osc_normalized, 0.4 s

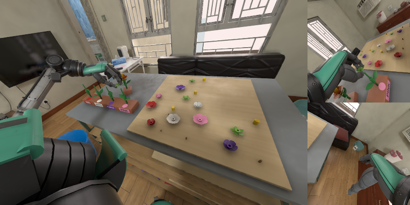R 482 -323 1134, 0 0 -100, 100 0 0, 96, tips 15 -12 123, 21 106 124, 4 106 125, -13 107 122, -28 104 102. L 328 514 1010, 39 -24 -89, -73 50 -46, 14, tips 15 -33 125, 24 -61 126, 6 -63 126, -10 -41 61, -22 -40 55. Base. Head 45 30. Camera 165 64 1215, 48 61 -62, 69 -71 -16

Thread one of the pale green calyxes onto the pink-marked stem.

[0.000, 0.000, 0.000, 0.000, 0.000, 0.000, -1.00, 0.000, 0.000, 0.000, 0.000, 0.000, 0.000, 0.000, 0.000, 0.000, 0.000, 0.000, 0.000, 0.000, 0.000, 0.000, -0.016, 0.002, -0.011, 0.003, -0.005, -0.015, 1.00, 0.006, 0.002, 0.001, 0.000, 0.000, 0.000, 0.000, 0.004, -0.007, 0.000, 0.000, 0.000, 0.000, 0.000, 0.000, 0.000, 0.000, 0.000, 0.000, 0.000]
